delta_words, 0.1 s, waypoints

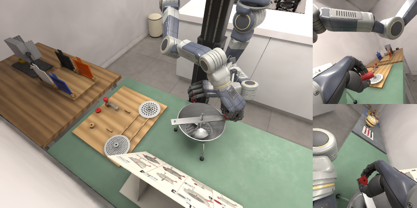R 261 538 395, 0 100 0, 69 0 -72, 22, tips 15 29 124, 24 65 126, 6 67 125, -10 40 64, -21 39 58. L 144 567 553, -71 66 25, 70 70 11, 18, tips 15 -31 124, 21 -63 125, 4 -63 125, -12 -62 122, -28 -61 109. Base. Camera 710, -4 76 65, 100 5 0

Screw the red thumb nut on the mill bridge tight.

R right 0 cw 44 close 15t501511497i499494498m500493498r500500496l501501497 L left 1 tipaway 0 close 15t499489497i499507498m500502499r500504499l500501499 B500501500
